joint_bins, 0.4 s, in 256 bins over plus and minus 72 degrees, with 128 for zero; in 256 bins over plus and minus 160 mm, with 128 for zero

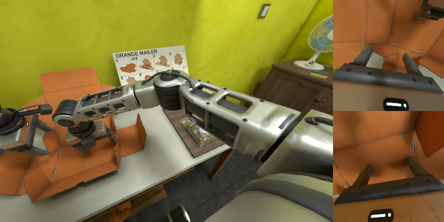R joints 84 -8 -101 65 81 -76 77, 471 99 16, 15 0 -99, -3 -100 0, 95. L joints 104 49 -114 97 86 -65 -44, 518 251 86, 26 -1 -97, -96 5 -26, 84. Torso joints 342. Base. Head -26 42. Camera 113 -37 442, 67 -32 -67, -43 -90 0

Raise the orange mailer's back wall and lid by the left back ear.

128 128 128 128 128 128 128 222 130 118 129 109 156 101 112 193 127 128 128 128 128 128
